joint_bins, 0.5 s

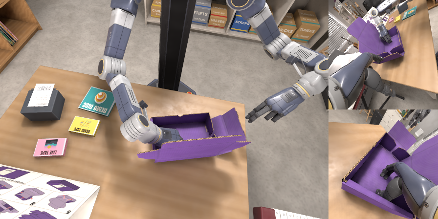R joints 16 50 -44 57 68 -87 -75, 536 -61 777, 1 0 -100, -10 100 0, 41, tips 16 18 124, 24 75 125, 6 73 125, -10 41 60, -22 40 55. L joints 67 54 -57 87 89 -92 -57, 470 288 899, 6 -13 -99, -40 90 -14, 96, tips 19 12 123, 24 -106 124, 6 -106 125, -10 -40 66, -21 -40 61. Torso joints 516. Base. Camera 786 -120 1475, -50 6 -86, 3 100 5

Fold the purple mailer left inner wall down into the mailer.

128 128 128 128 128 128 128 70 128 129 127 127 127 128 128 127 128 127 129 127 129 129 127 110 119 122 111 124 135 103 223 128 119 129 128 135 128 128 135 128 128 128 127 128 128 128 128 128 128 128
